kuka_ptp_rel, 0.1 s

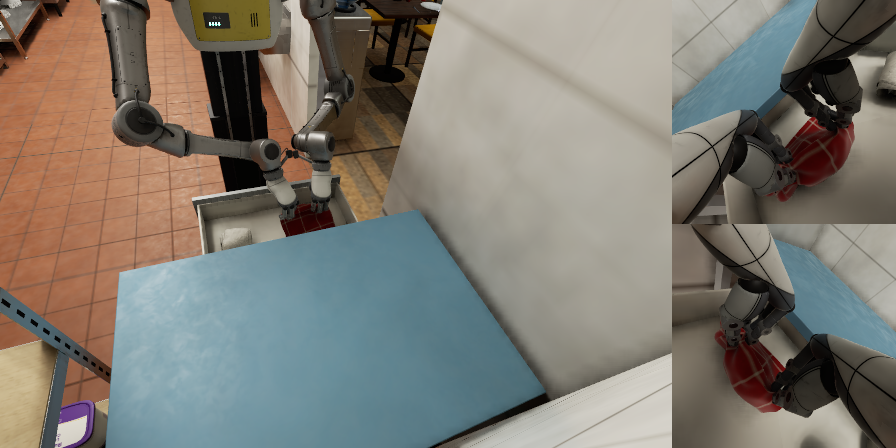R joints 44 18 -101 93 7 -65 96, 448 63 814, -12 -2 -99, 94 31 -12, 0, tips 17 42 134, 26 56 136, 7 57 136, -12 51 131. L joints -1 24 -42 105 1 -61 35, 453 164 815, -12 1 -99, -97 23 12, 0, tips 17 -39 135, 25 -55 136, 6 -55 137, -12 -52 131. Torso joints 930. Base. Camera 1196 -134 1642, -59 31 -75, 36 93 10

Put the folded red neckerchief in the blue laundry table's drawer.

R: PTP_REL {A1 -0.90, A2 -0.63, A3 -0.49, A4 -1.06, A5 0.07, A6 0.43, A7 0.05}
L: PTP_REL {A1 -0.67, A2 -0.09, A3 -0.50, A4 -0.93, A5 -0.36, A6 0.74, A7 0.26}
